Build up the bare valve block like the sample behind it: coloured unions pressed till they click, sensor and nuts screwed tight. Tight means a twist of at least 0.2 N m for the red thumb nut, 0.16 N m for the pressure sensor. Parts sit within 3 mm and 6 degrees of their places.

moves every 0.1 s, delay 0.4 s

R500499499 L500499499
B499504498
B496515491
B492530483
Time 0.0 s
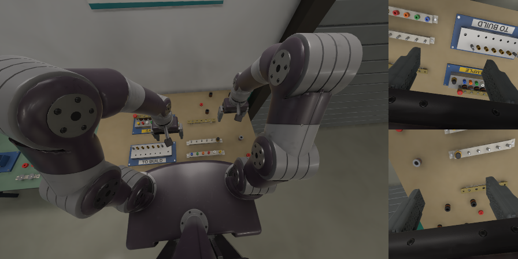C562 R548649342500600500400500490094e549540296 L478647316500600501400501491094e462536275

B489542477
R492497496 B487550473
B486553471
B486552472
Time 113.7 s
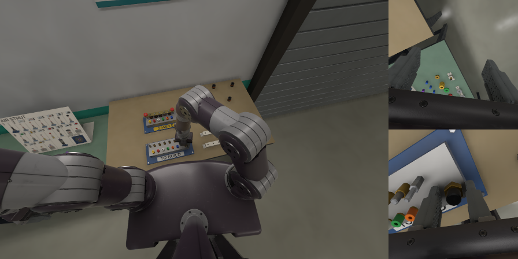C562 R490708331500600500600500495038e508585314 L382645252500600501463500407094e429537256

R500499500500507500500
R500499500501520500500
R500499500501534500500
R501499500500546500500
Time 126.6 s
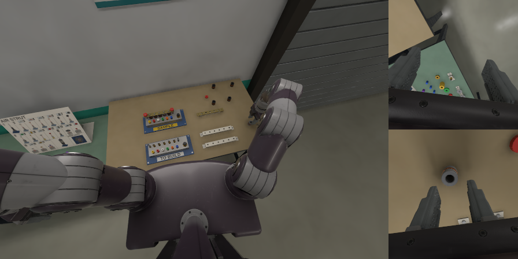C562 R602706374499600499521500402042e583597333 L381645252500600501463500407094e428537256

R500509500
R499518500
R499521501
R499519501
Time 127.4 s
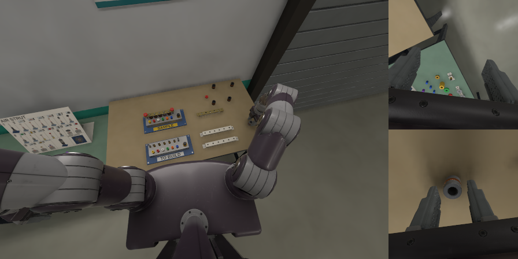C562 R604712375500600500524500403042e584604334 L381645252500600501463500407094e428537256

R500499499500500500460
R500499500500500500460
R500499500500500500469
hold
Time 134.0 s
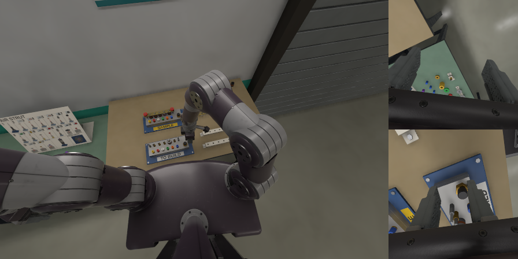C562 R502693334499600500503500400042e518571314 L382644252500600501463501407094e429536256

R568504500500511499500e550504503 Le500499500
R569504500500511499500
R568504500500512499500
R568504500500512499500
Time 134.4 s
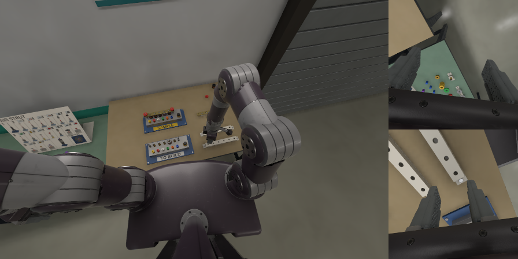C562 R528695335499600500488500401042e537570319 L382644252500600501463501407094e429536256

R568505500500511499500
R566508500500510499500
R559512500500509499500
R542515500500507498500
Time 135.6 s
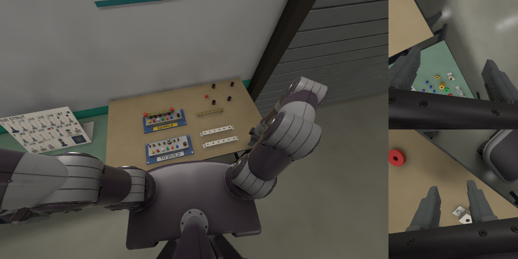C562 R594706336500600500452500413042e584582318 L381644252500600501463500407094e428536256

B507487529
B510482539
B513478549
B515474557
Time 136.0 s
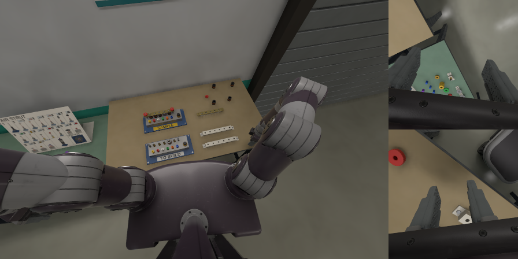C562 R595706336500600500452500412042e584582319 L382644252500600501463501407094e429536257

B517471565
B519469570
B520468573
B521467575
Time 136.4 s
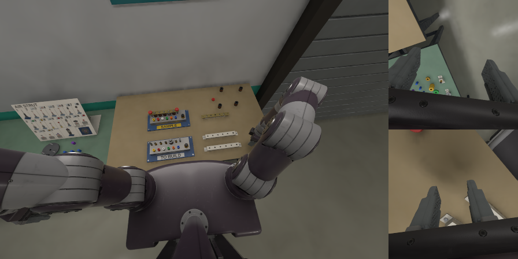C562 R595706336500600500452500412042e584582319 L382644252500600501463501407094e429536257

B521467576
B520468573
B519469570
B517472562
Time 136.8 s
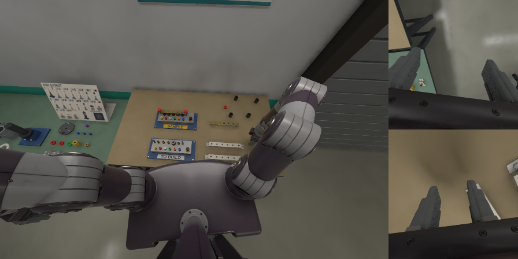C562 R594706336500600500452500412042e584582319 L381644252500600501463501407094e428537257

B514475555
B512479547
B510484537
B507489526
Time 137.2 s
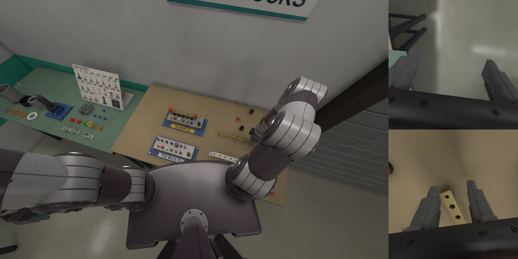C562 R594706336500600500452500412042e583582318 L381644252500600501463501407094e428536256

B503494514
hold
hold
hold
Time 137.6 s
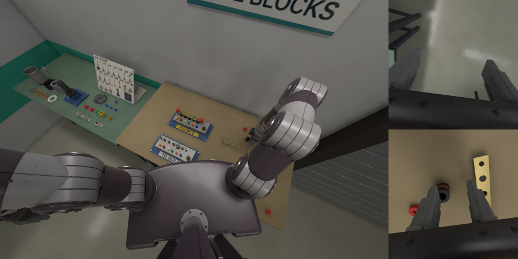C562 R594706336500600500452500412042e583582318 L381644252500600501463500407094e428536256

hold
hold
R501509507
R501518512500501500500
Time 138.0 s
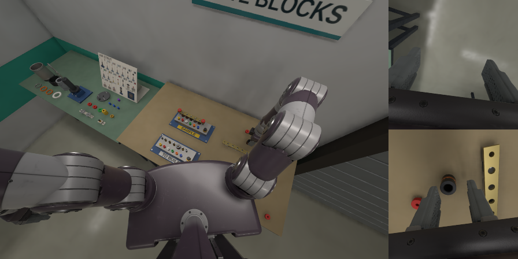C562 R595706336500600500452500412042e584582318 L381644252500600501463500407094e428536256

R501521508
R501520502
R500512500
hold
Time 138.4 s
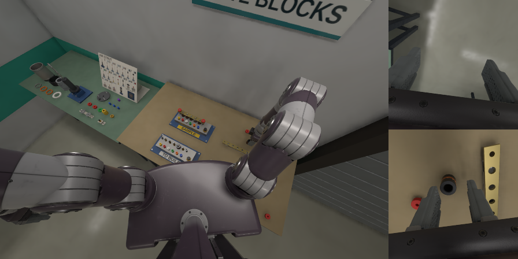C562 R595707337500600500452500412042e584583320 L381644252500600501463500407094e429536256

hold
hold
hold
R500500500500500500460
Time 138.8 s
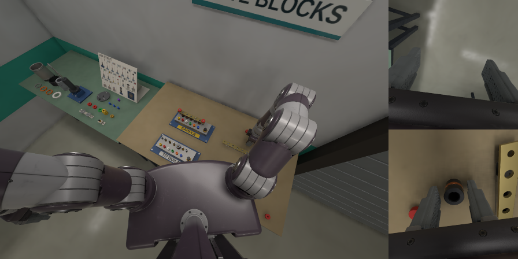C562 R595715339500600500451500413042e585591322 L381644252500600501463500407094e428536256

R500500500500500500460
R500500499500500500469
hold
R500498500
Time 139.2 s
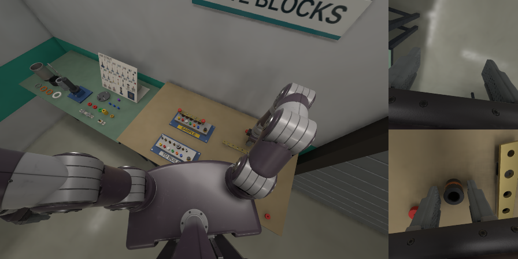C562 R595715339500600500451500413042e585591323 L381644252500600501463500407094e429536256

R500495500
R494488500
R483479500
R466477499
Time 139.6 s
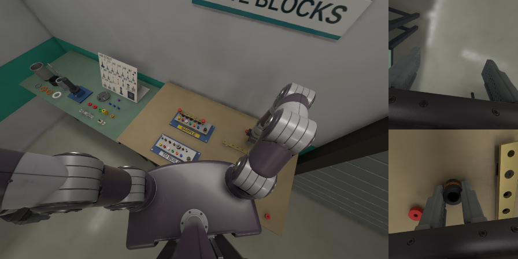C562 R595715339500600500451500413026e585591322 L381644252500600501463500407094e429536256

R449481499
R440487500
R437490500
R436491499
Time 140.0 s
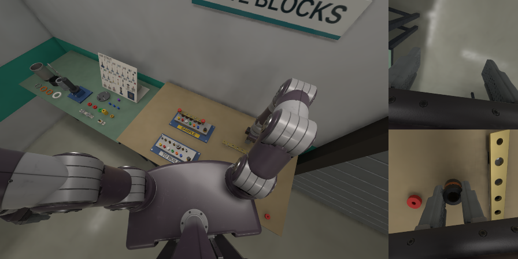C562 R589709339501600500451501413026e581586322 L381644252500600500463500407094e428536256

R437492499
R437492499
R437492499500499501500
R436492499
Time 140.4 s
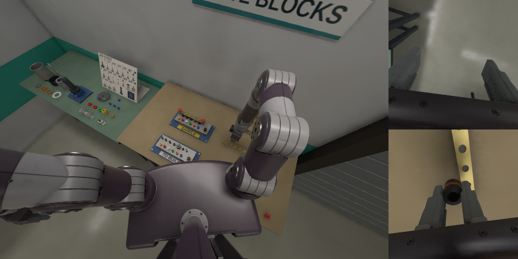C562 R563703339501600500451501413026e563579324 L381644252500600500463500407094e429536256

R437492499
R436491499
R436492499
R436492500
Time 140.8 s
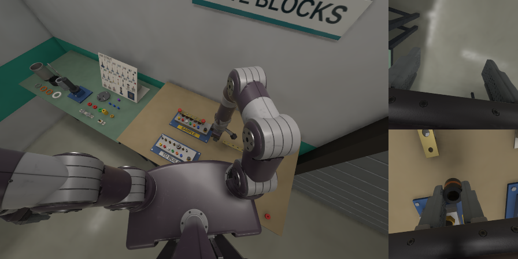C562 R535700339502600500451501413026e541575323 L381644252500600500463500407094e429536256

R437491500
R436491500
R437491500
R438493500
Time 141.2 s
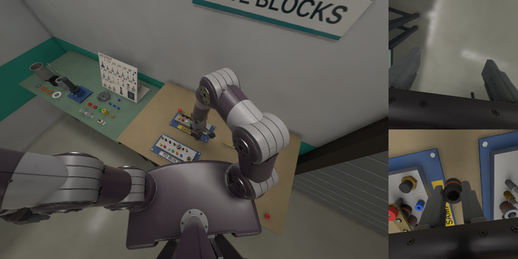C562 R507696338502600500452501413026e522574318 L382644252500600500463500407094e429536256

R441495500
R452499500
R467505500
R482507500
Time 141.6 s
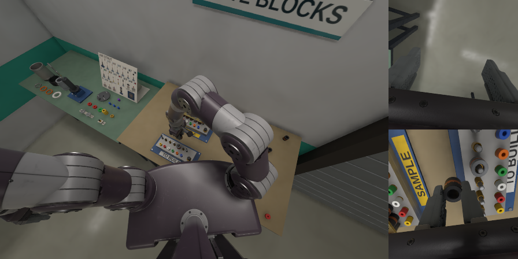C562 R479692338501600500452501413026e508576313 L382644252500600500463500407094e429536256

hold
R500500500
hold
hold
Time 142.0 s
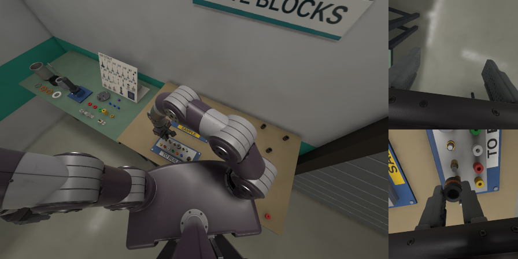C562 R461693338501600500452500413026e498583310 L382644252500600501463500407094e430536256

R499498498
R499497498
R500501498
R501506499
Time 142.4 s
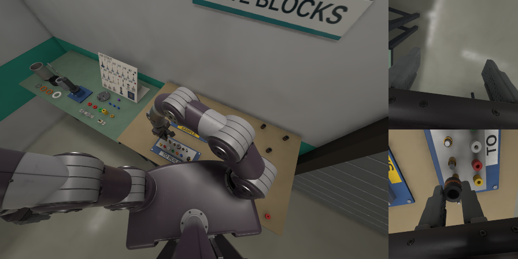C562 R460694338500600500452500413026e497584311 L382644252500600501463500407094e430536256

R501508499
R501509500
R500510500
R500510500
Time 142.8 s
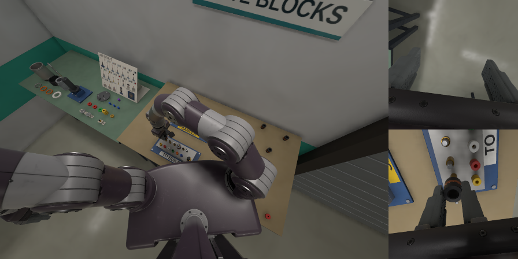C562 R460694337500600500452500413026e496584310 L382644252500600501463501407094e430536256

R500513499
R501515500
R501508500
hold
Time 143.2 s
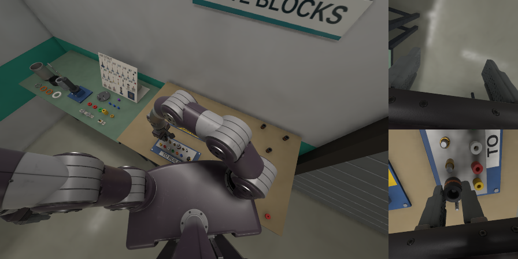C562 R459699337500600500452500413026e495587311 L382644252500600501463500407094e430536256

hold
hold
hold
R501499500500499500516
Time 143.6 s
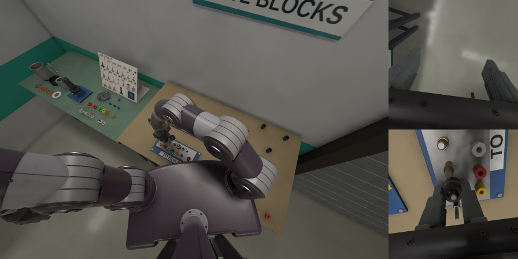C562 R459704337500600500452500413026e494592312 L382644252500600500463500407094e430536256

hold
hold
hold
R501494499
R501485499
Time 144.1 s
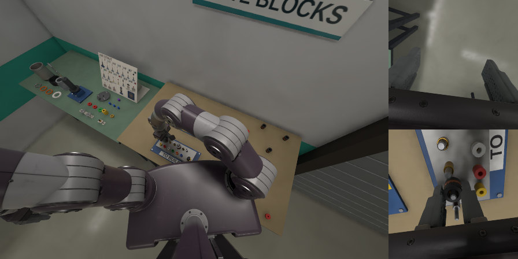C562 R459703337500600500452500412031e494592312 L382644252500600501463500407094e430536256

R514480499
R536482499
R554488499
R564496498
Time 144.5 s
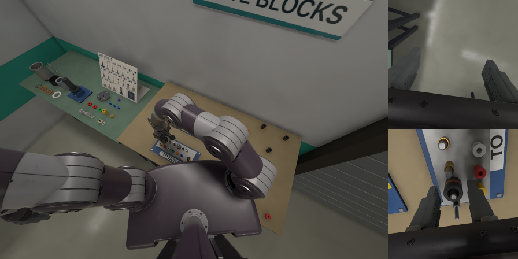C562 R459703337500600500452500412042e494591312 L382644252500600501463500407094e430536256

R568501497
R568502496
R568503496
R569503495
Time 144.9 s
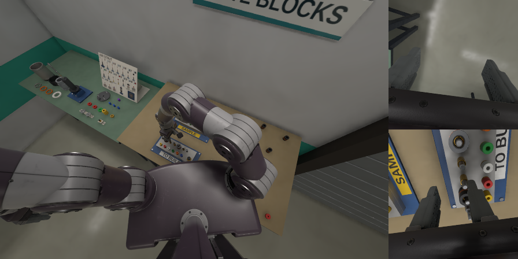C562 R473695337500600500452500412042e503580312 L382644252500600501463501407094e430536256

R569503494
R569503494
R569503493e547498507
R568503493e550500503
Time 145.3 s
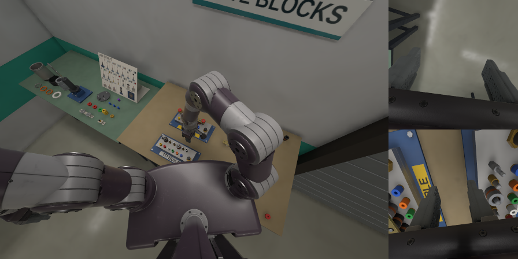C562 R502696336499600500452500412042e518574316 L382644252500600501463501407094e429536256

R568503493e553502495 Le502500500
R568502493e554502492
R568502493e553504486 Le499498500
R568503492e552506482
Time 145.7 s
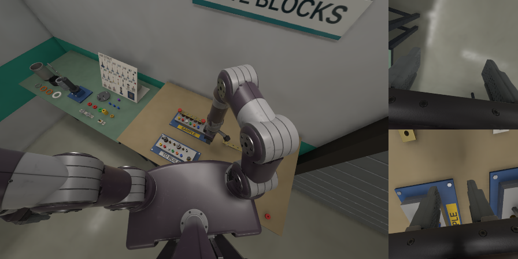C562 R532697334500600500452500412042e537572320 L382644252500600501463501407094e429536256

R568502492e548506480 Le501500500
R568502491
R569502490
R569503489
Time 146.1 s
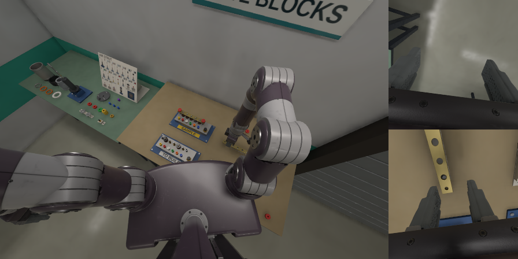C562 R558699331500600500452500412042e560573319 L381644252500600501463501407094e429536256

R568504489
R564506488
R553509490
R535512493
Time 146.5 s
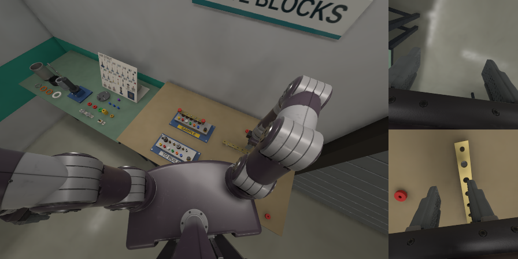C562 R591700328499600500452500412042e581576312 L381644252500600501463501407094e429536256

R519510496
hold
hold
hold
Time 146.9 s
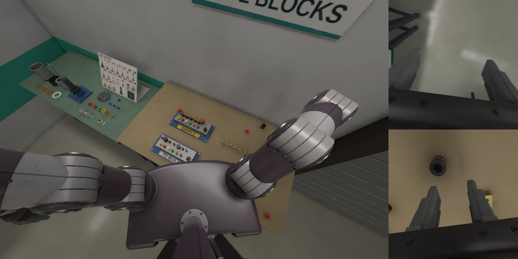C562 R617703323499600500452500412042e597582305 L381644252500600501463501407094e428536257

R500500500
R502505502
R504513508
R504519509
